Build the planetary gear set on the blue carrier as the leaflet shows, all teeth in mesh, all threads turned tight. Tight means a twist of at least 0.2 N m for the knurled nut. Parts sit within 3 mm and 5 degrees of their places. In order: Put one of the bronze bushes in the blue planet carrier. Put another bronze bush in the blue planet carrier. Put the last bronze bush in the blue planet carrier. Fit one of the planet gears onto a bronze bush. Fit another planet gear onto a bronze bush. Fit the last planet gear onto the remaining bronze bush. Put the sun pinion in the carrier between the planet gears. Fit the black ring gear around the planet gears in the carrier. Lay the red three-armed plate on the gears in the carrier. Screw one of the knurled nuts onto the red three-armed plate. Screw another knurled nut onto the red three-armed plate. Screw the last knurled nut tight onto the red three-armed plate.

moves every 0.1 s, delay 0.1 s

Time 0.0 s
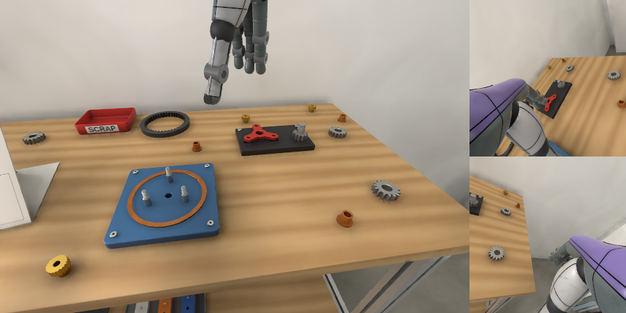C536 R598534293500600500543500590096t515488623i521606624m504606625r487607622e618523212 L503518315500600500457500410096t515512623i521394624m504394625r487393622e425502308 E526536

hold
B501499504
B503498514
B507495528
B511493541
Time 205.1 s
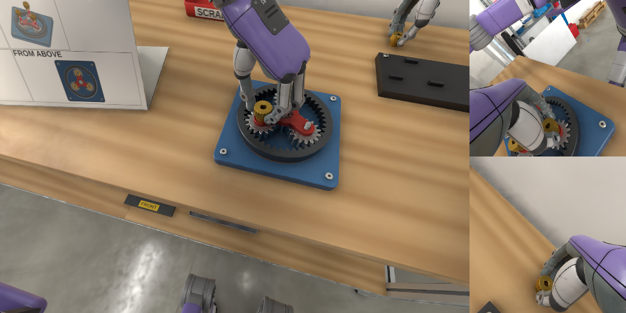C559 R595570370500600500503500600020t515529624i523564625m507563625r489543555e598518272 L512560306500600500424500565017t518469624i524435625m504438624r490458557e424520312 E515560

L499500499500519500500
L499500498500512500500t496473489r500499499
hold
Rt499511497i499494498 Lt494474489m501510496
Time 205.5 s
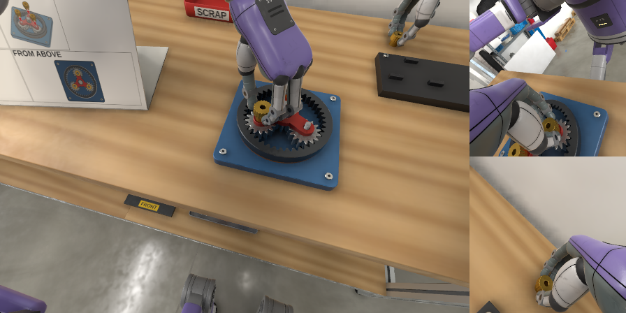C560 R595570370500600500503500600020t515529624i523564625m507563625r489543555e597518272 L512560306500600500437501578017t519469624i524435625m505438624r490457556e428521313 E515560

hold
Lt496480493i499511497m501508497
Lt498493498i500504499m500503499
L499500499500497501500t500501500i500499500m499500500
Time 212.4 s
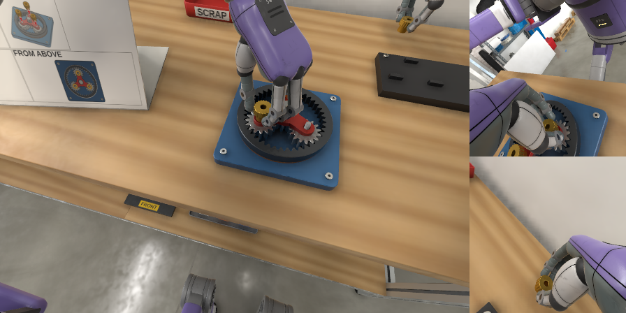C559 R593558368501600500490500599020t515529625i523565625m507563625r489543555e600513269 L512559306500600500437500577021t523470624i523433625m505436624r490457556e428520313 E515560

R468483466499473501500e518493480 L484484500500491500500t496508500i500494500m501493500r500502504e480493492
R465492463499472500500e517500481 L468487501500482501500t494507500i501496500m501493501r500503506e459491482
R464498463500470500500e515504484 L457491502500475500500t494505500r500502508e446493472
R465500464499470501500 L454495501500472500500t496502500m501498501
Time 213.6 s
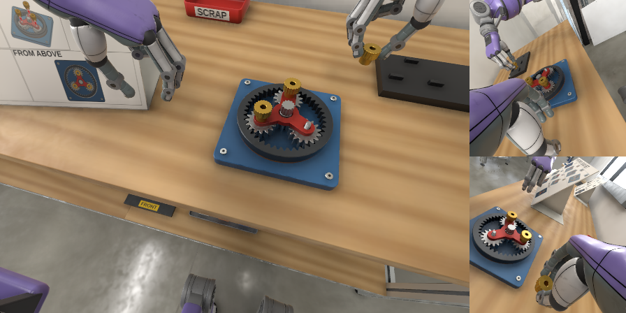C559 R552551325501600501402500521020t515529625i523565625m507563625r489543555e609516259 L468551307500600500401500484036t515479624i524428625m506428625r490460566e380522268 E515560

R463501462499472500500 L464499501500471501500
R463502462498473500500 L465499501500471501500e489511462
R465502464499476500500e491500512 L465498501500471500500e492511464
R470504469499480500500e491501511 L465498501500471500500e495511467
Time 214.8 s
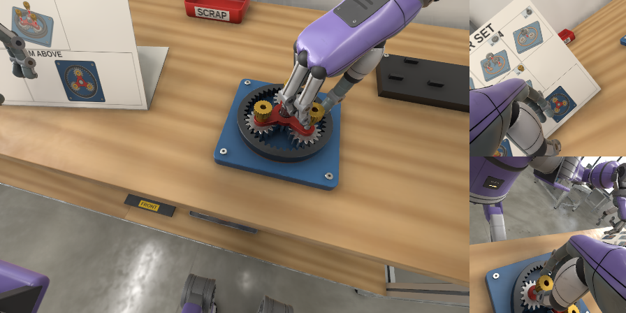C559 R529555301500600500406500465020t515529624i524565625m506563625r489543555e604519265 L422550309500600500488500401036t515479624i524428625m506428625r490460566e375530230 E515560

L460498502500471501500
L459499501499471500500
L457498501500470500500e501497496
L457498501500471501500e500499499
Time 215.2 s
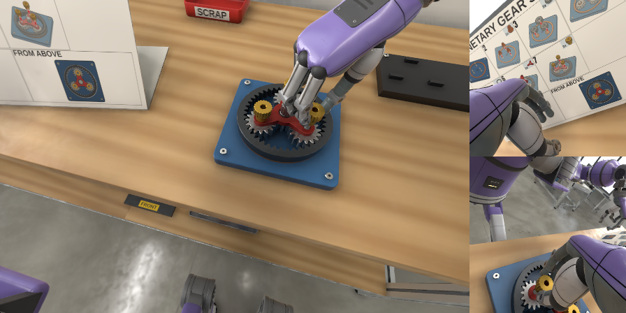C559 R529555301500600500406500465020t515529624i524565625m506563625r489543555e604518265 L405549309501600500531499405036t515479624i524428625m506428625r490460566e376529226 E515560

L457499502500473501500
L459499502500476501500
L468499501499482501500
L478499501500488501500
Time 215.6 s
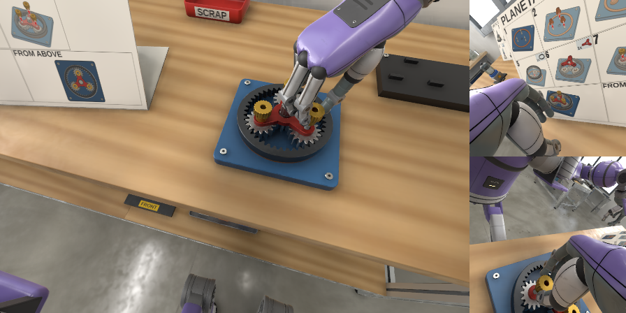C559 R529555301500600500406500465020t515529624i524565625m506563625r489543555e604519265 L387548310501600500564500423036t515479624i524428625m506428625r490460566e376527226 E515560

L489500501500494501500
L496500500
hold
hold
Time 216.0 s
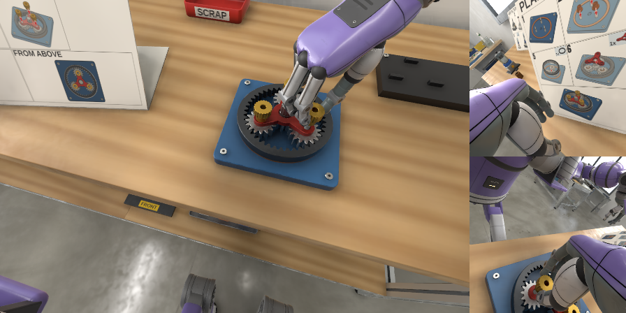C559 R529555301500600500406500465020t515529624i524565625m506563625r489543555e604519265 L383548310500600500570500429036t515479624i524428625m506428625r490460566e376527226 E515560

R500501501500500499500
R500501501499500498500
R500501501
R500501501
R500503500
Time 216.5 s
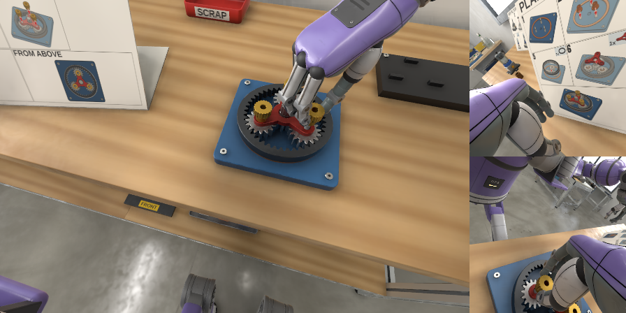C559 R529556302501600499406501465020t515529624i524565625m506563625r489543555e604518266 L383548310500600500570500428036t515479624i524428625m506428625r490460566e376527226 E515560

R500504500
R500505500
R500505500
R500504499501500501500
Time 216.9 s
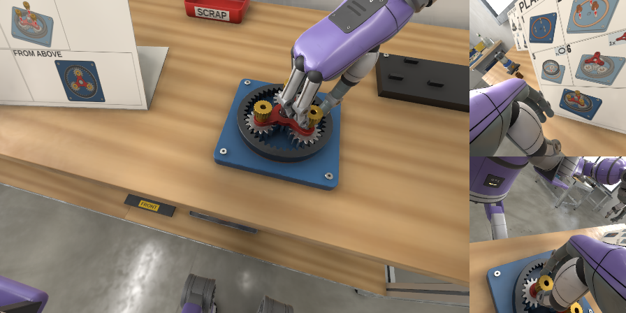C559 R529558302501600499406501465020t515529624i524565625m506563625r489543555e604519266 L383548310500600500570500428036t515479624i524428625m506428625r490460566e376527226 E515560

R500502498
hold
hold
R500500500500523500500e513495484
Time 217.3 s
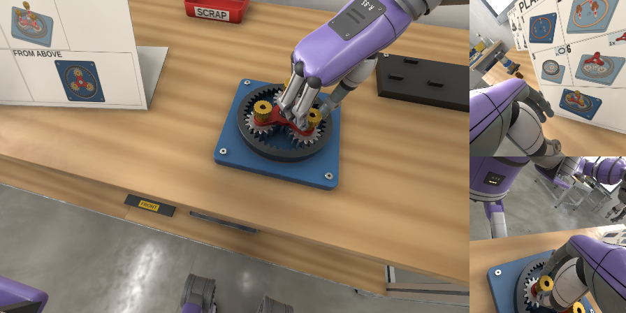C559 R529558301500600500406500465020t514529624i524564625m506563625r489543555e604520265 L383548310500600500570500428036t515479624i524428625m506428625r490460566e376527226 E515560

R500501500500545500500
R500500499501554500500t503512497i499495498m500497499e523484466
R500500499501553501500
R499500499500550501500
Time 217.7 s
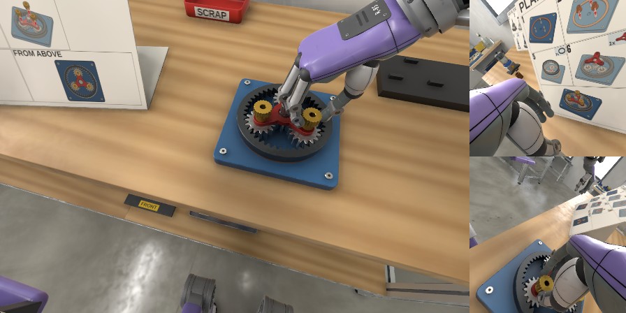C559 R529558301501600500403501525019t513529624i524564625m506563625r489543555e612514253 L383548310500600500570500428036t515479624i524428625m506428625r490460566e376527226 E515560

R499500499500547501500
R499500499500546500500
R499500499501548500500e493498512
R498500500501549500500
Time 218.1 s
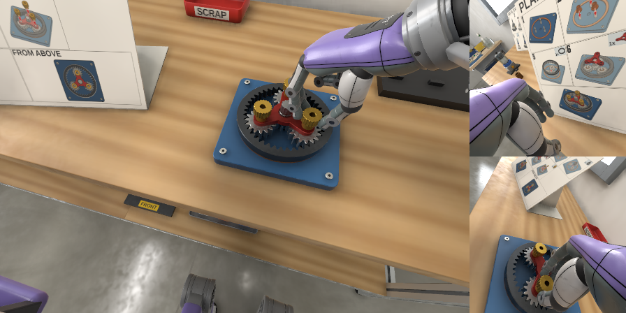C559 R529558301501600499441501580019t513529624i524564625m506563625r489543555e612509252 L383548310500600500570500428036t515479624i524428625m506428625r490460566e376526226 E515560

R498500500501553500500
R498500501500555500500t505511497m500495499
R498500501500557500500e452477542
R499500501501557499500e448475538
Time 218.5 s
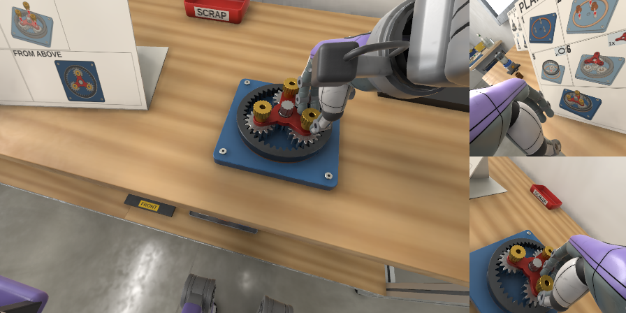C559 R529559301499600499514501599019t513529624i524564625m506563625r489543555e598504267 L383548310500600500570500428036t515479624i524428625m506428625r490460566e376527226 E515560

R499500501501557498500e446469530
R498499501500556499500e447469521
R499499501500558499500e450471514
R499500501500556499500
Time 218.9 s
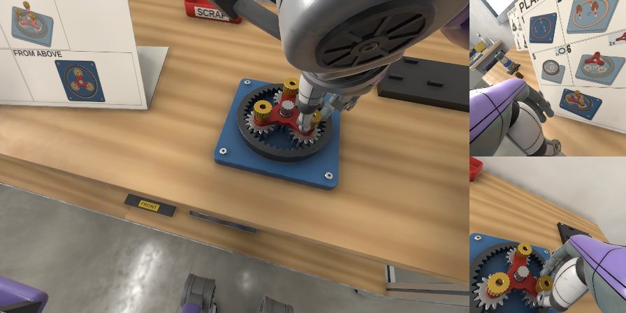C559 R529559301499600500582501557019t514529624i524564625m506563625r489543555e578492276 L383548310500600500570500428036t515479624i524428625m506428625r490460566e376527226 E515560

R499499501500548499500e471493509
R499499502500537499500t505511497e478489503
R499500501500532499500e469467491
R500500501500526500500t503506499i499497500m500497499e466459484
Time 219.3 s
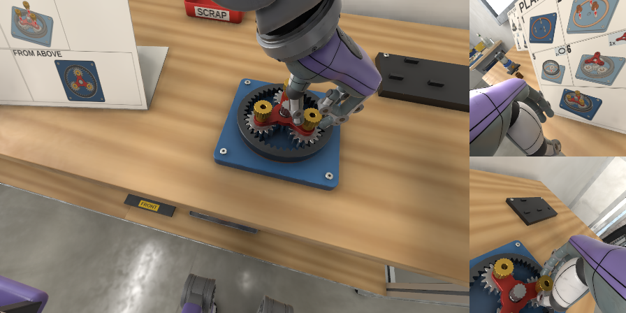C559 R529559301500600500600500497019t514529624i524565625m506563625r489543555e566485277 L383548310500600500570500428036t515479624i524428625m506428625r490460566e376527226 E515560

R500499502501516500500t499501500i500499500m500499500
R500499502500496500500t499499500i500501500m500501500
R500500501499470500500t500499500m500502500e518510502
R500500501500453500500t500498500i500502500m500502500e529514501
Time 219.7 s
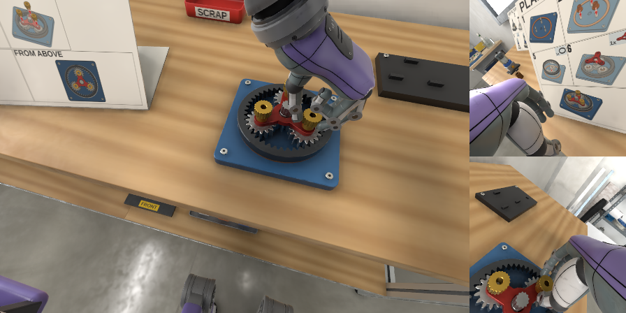C559 R529558301500600500599500488023t514528624i524566625m505564626r489543555e564480275 L383548310500600500570500428036t515479624i524428625m506428625r490460566e376527226 E515560

R500500501500446500500t500497500i500503500m500502500e537516498
R500500500500446500500m500503500
R500500499500447501500i500500499m500503500r500499501e544518489
R500500500500445501500t501499500i500499500r500499505e551524484
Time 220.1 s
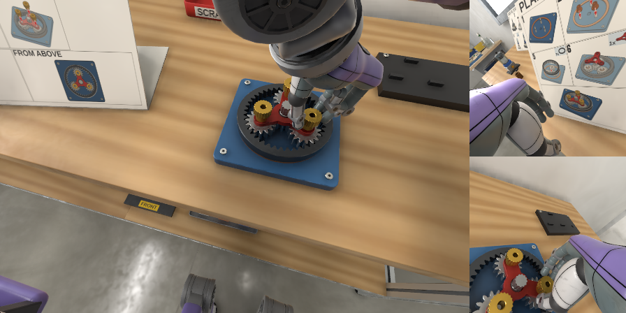C559 R529558301500600500579500561028t514525624i524569625m505567626r489543555e580486272 L383548310500600500570500428036t515479624i524428625m506428625r490460566e376526226 E515560

R501500500500446500500i500501500r501498508e555532480
R501500500500446500500m501501500r501498507
R500500500500446501500r500499505
R500501500500446501500
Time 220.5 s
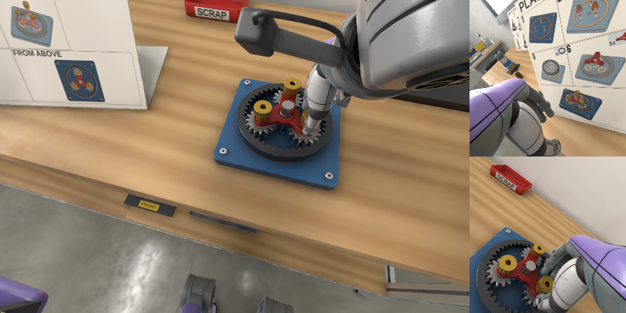C559 R529558301501600499513501599030t515524624i524569625m506569626r490540563e602499261 L383548310500600500570500428036t515479624i524428625m506428625r490460566e376527226 E515560

R501500500500448501500r500500502e534522465
R501500501500451501500
R500500501500453501500
R500500501499454501500
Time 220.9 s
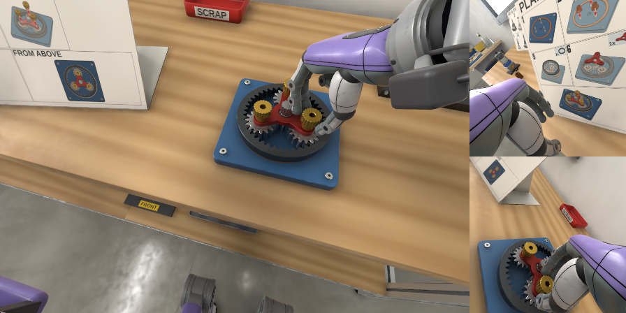C559 R529558301501600500441501581030t515524624i524569625m506570626r490540566e613507250 L383548310500600500570500428036t515479624i524428625m506428625r490460566e376527226 E515560

R500500501499455501500
R500500501499454501500e497526514
R500500501499452501500
R500500501499448501500
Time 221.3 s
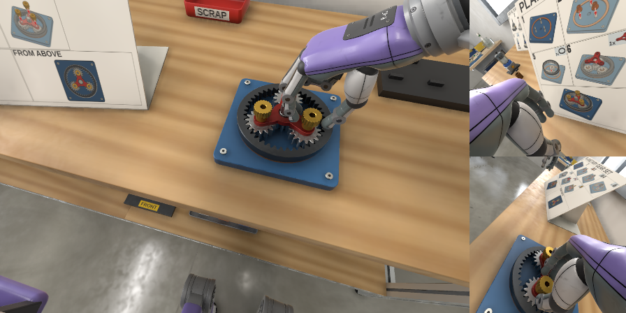C559 R529558301501600500404501527030t515524624i524569625m506570626r490540566e611516255 L383548310500600500570500428036t515479624i524428625m506428625r490460566e376527226 E515560

R499500500500457501500t500505500i500497500m500494499e482509526
R498501500500477500500
Rt500505500i500497501m500494500
Rt500499500i500496501m500495500
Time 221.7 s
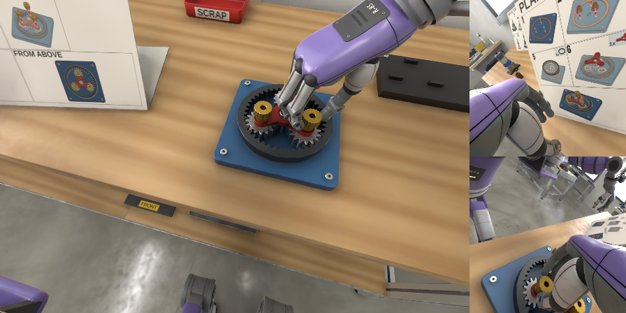C559 R529559301500600500402500479024t515527625i524567625m506564625r490540566e607520262 L383548310500600500570500428036t515479624i524428625m506428625r490460566e376527226 E515560

R500500500500513500500i500495500m500501500
R500501500500534500500i500493500m500501500
R501500499500547500500t500502500i500498500m500499500
R501499500500549500500t500507499i499497499m500496499e514482476
